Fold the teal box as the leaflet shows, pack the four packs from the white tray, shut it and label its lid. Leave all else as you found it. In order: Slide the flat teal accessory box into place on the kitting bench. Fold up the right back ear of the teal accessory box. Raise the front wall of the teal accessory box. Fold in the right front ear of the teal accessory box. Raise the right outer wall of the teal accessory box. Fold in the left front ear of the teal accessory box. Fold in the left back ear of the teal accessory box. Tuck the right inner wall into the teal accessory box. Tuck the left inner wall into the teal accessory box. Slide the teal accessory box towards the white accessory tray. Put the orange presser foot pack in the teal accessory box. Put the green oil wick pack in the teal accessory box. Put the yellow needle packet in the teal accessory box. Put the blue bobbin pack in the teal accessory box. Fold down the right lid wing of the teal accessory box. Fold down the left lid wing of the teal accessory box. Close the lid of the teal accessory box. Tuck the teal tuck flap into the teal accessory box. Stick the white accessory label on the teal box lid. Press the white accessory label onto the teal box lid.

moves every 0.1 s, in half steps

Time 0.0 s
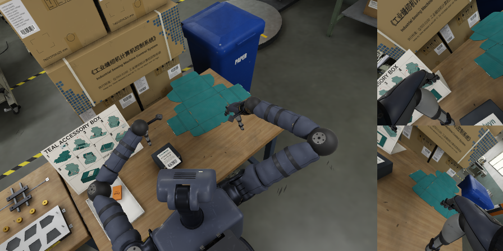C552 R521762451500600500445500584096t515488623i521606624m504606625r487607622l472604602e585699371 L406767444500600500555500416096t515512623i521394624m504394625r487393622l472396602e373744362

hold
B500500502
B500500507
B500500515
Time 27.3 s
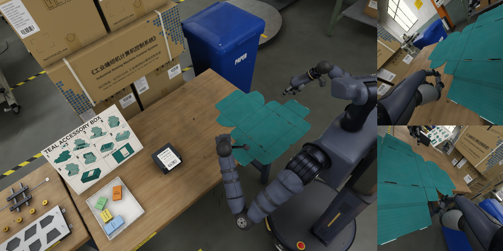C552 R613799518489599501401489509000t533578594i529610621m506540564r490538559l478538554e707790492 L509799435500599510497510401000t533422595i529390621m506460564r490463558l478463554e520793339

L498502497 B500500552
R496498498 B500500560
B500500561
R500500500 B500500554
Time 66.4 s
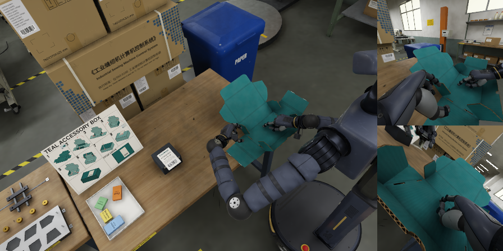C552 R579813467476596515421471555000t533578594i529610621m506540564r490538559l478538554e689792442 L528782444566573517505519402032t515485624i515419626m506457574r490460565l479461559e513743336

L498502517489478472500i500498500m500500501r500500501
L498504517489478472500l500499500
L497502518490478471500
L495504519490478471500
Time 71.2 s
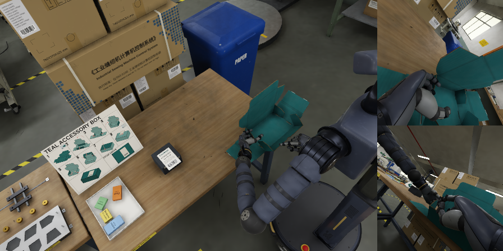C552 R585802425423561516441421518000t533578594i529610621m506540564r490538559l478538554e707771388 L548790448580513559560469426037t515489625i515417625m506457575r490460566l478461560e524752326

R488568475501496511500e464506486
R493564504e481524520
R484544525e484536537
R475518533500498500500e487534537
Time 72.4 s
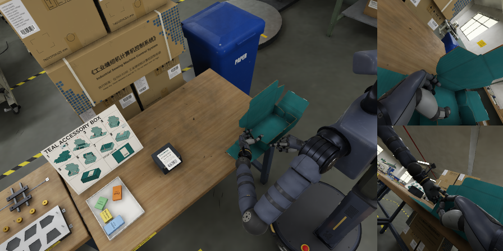C552 R574810434419557514445418516000t533578594i530608622m506540564r490538559l478538554e698782400 L548790448579514560561474425038t515489625i515417626m506457575r490460566l478461560e527756325

Ri498503499 L501522495518500515500i497493498
Ri498503499 L500520496518500515500
L496518498520500514500i496496498
Ri499503499 L500516500516500512500
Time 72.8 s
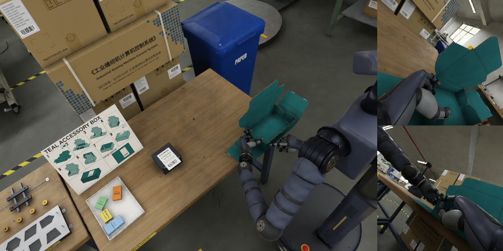C552 R574810434419557515445418516000t533578594i529610622m506540564r490538559l478538554e698783400 L548793448577514562563494423039t516489625i515414625m506457575r490460566l478461560e541768323

L508512507508500507500i496498500
L514510513502500503500t498497500i499504501m500500499
L516510516t497493499i501510500m500500497r500500498l501500498e499504510
L514508513t498488498i502515499r500500497e498502508
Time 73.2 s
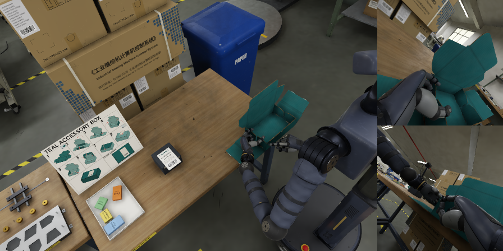C552 R574810434419557515445418516000t533578594i528612621m506540564r490538559l478538554e698782400 L551793450577514563563500422035t518487625i515417625m506457573r490460566l479461559e545771325

Ri501499500 L508508507t498487499i501515499m500500497r500500497l501500497e500502504
Ri501498500 L505506501500500500500t498495500i500507500m500500497r500500497e501502502
Lt497502500i499499500m500500497r500500497l500500498
Lt497506500i499494500m501500497r500500497l500500498
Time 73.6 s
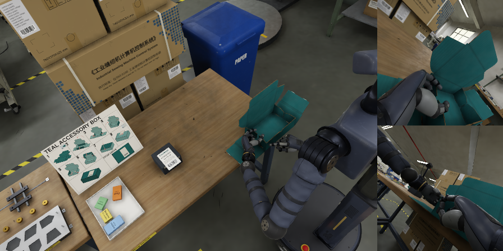C552 R574810434419557515445418516000t533578594i529610621m506540564r490538559l478538554e698782400 L552793451577514563563500423020t518477624i516428625m506457569r490460562l479460556e545771326

Lt497507500i499494500m501500497r500500497l500500498
Lt497507501i499494501m500499498r500499499l500499498
L497506499i499494501m500499500l500499500
R501500502 Lt497505500m500500502r500499502l500500501
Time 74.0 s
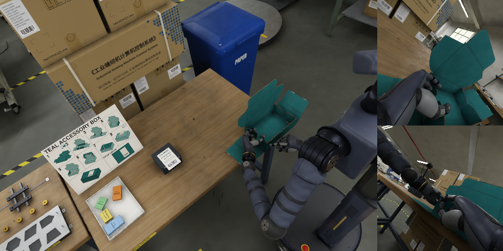C552 R574810434419557515445418516000t533578594i529610621m506540564r490538559l478538554e698782400 L552793451577514563563500422029t519483624i516423625m506456567r490459560l479460554e544771326

Lt496504500i499496500m500500503l500501502
Lm500500503r500500502l500501502
R500502500 Li499496500m500500503r500500502l501500502
R502502499 Lt496503500
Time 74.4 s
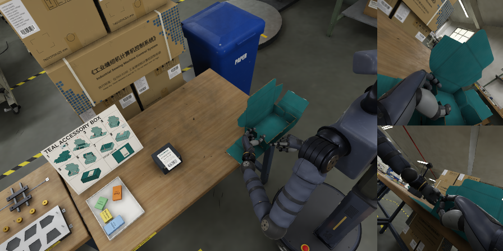C552 R574810434419557515445418516000t533578594i529610621m506540564r490538559l478538554e698782400 L552793451577514563563500422031t519485625i517422626m507456571r490459562l479461556e544771326

R514496488498500497500
R533490477498500492500 Lm500500501r500500501l500500501
R556488477497498483500 Lt496503500i498496500
R575484490495496475500
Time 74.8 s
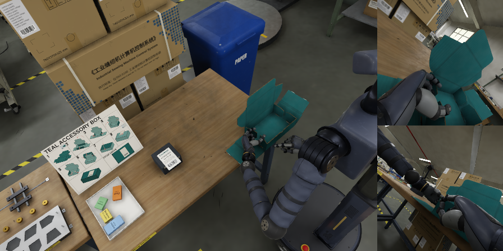C552 R581808430423563513440422517000t533578594i529610621m506540564r490538559l478538554e707779401 L552793450577514563563500422032t519485625i517422626m507456572r490459564l479460558e544771326

R588482512493496472500
R591484531493496472500
R559490526495496482500
R519498510 Lm500500501
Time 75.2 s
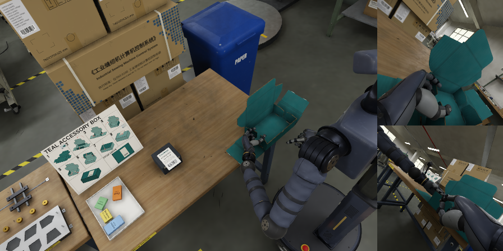C552 R599805434435576508426435518000t533578594i529610621m506540564r490538559l478538554e727773425 L552793451577514562563500422033t519487625i516421626m507456572r490459564l479460558e544771326

R500500500 Lr500501501
hold
hold
hold
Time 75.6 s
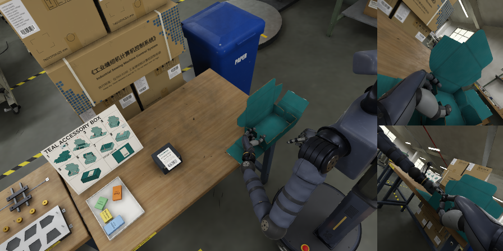C552 R599805434436576508426435518000t533578594i529610621m506540564r490538559l478538554e727773425 L552793451577514563563500422033t519486625i516421626m507456573r491460565l479460558e544771326

R498502501t500500501
Rt499490511i499499501m500499507
Rt495466527i497498503m499503529r500500501l501500501
Rt490435530i496497503m500527553r500500502l501500502
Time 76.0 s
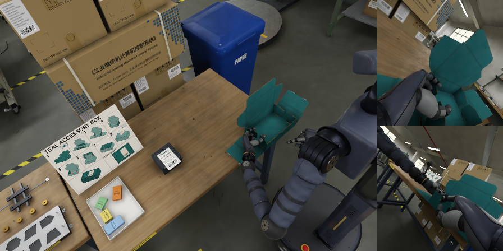C552 R599805434436576508426435518000t532567607i528610622m505538575r490538559l478538554e727773425 L552793451577514562563500422033t519487625i516421626m507456573r491460565l479460558e544771326

Rt486425517i496496502m501559551r500501505l501501504
Rt487444503m501557530
Rt491469496
Rm500518500l500500501
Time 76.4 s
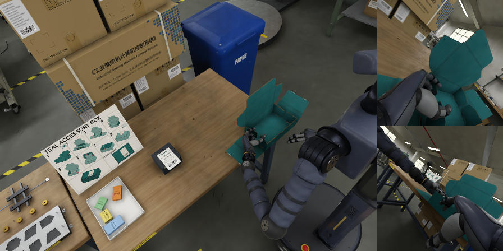C552 R599805434436576508426435518094t516492624i524605624m506597626r490539564l479539558e727773425 L552793451577514562563500422033t519487625i516421626m507456573r491460565l479460558e544771326

Rr500501501l500500501
hold
R509496511501496497500t500506501i500490501m500494499r500501502
R539488540501484495500t500511501i500484501m500488499 L497508499500502500500
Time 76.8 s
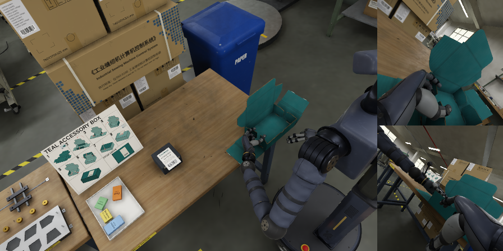C552 R600805435436576508425436517096t515489623i524603625m506605626r490539565l478539559e728773428 L552793450577514563563500422033t519486625i516421626m507456573r491460565l479460558e544771326

R565482569501472490500t500515501i500485501m500489500 L497508499500504500500
R575482584500466488500t500513500i500487500m500487500
R574490585502468492500t500512500i500488500m500488500
R574498582501472502500t500512500i500495500m500488500
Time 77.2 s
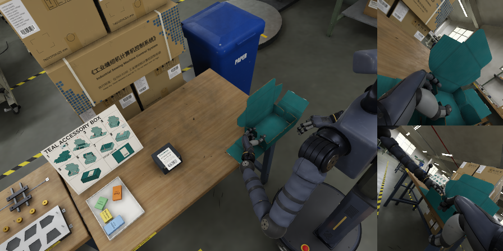C552 R615802451441581495419441498063t515507624i524583625m506587625r490540566l478539559e738753462 L552793451578513561562500421033t519487625i516421626m507456573r491460565l479460558e544771326

R575508579500476512500t500506500i500495500m500495500
R578514580500480516500t500504500m500495500
R575518584499482519500t500499500i500499500m500499500
R563520591499480522500t500511499i499495500m500494499r500501499l501501499
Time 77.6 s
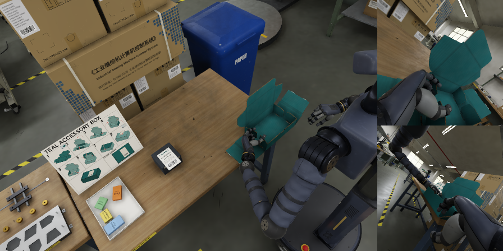C552 R631803468434574484428432486051t515513624i524579625m506580625r490540566l478539559e743744463 L552793450578513561562500421033t520486625i516420626m507456573r491460565l479460558e544771326

R541520592498478524500t500501500i500499500m500499500r500501500l500500501
R499512588495478524500t501511499i500494499m500494499r500500499l500500499
R465502584492480523500t500497500i500502500m500501500r500500501l500500501
R446486586493480520500
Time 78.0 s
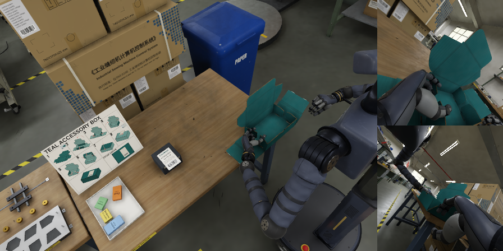C552 R633805487425560470444420478039t516521624i524575625m506576624r490540565l478539559e733755469 L552793450578513561562500421033t520486625i516420626m507456573r491460565l479460558e544771326

R440472580495480515500m500502501
R441452554496482509500
R445438525497484506500
R445438497498488504500
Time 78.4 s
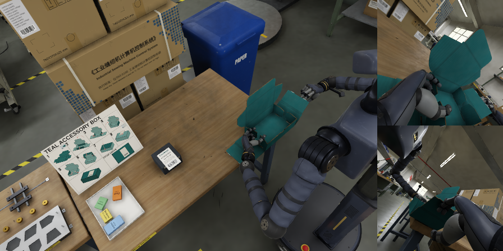C552 R621795499426552458455414475047t515516624i523578625m506578625r490540566l479539560e719762480 L552793450578513561562500421033t520486625i516421626m507456573r491460565l479460558e544771326

R445446476499488503500
R445454469502488499500
R444462467503488494500
R444470467507492489500
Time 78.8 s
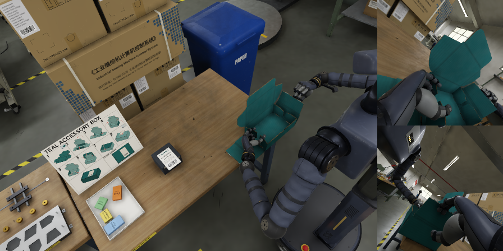C552 R609784492431553451457415470047t515516624i523578625m506578625r490540566l479539560e714762484 L552793450578513561562500421033t520486625i516420626m507456573r491460565l479460558e544771326

R447478468512494484500
R455488470515498478500
R462494473520500475500i501501500
R469500478524502473500
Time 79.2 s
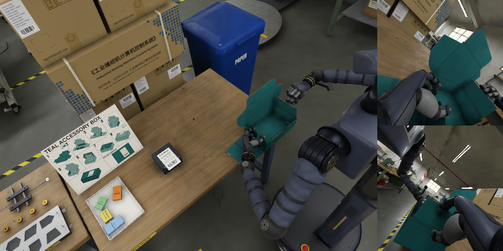C552 R600782486441568456445427459047t515516624i523578625m506578625r490540566l479539560e711758490 L552793450578513561562500421033t520486625i516420626m507456573r491460565l479460558e544771326

R476504482526506473500
R482506485527508475500
R484508488528506477500
R485510490531506478500
